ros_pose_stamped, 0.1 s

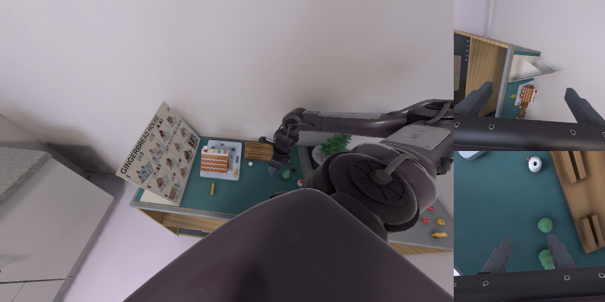R 278 -458 95, 1 0 -100, 42 -91 0, 55. L 262 439 365, 66 -56 -50, 45 -23 86, 110. Base. Head -38 52. Camera 111 -46 715, 48 -38 -79, -61 -79 0
right_pose: {position: {x: 0.2779, y: -0.4577, z: 0.0953}, orientation: {x: 0.977, y: 0.214, z: 0.003, w: 0.001}}
right_gripper: {position: 0.0547}
left_pose: {position: {x: 0.2624, y: 0.4387, z: 0.3649}, orientation: {x: 0.763, y: 0.409, z: 0.184, w: 0.465}}
left_gripper: {position: 0.1100}
base: {forward: 0.0000, left: 0.0000, turn_left: 0.000}
head: {pan: -0.662, tilt: 0.907}

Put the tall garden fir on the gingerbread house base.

right_pose: {position: {x: 0.2473, y: -0.4922, z: 0.1016}, orientation: {x: 0.986, y: 0.167, z: 0.002, w: 0.001}}
left_pose: {position: {x: 0.2617, y: 0.4384, z: 0.3652}, orientation: {x: 0.763, y: 0.409, z: 0.184, w: 0.465}}
base: {forward: 0.0000, left: -0.0001, turn_left: 0.000}
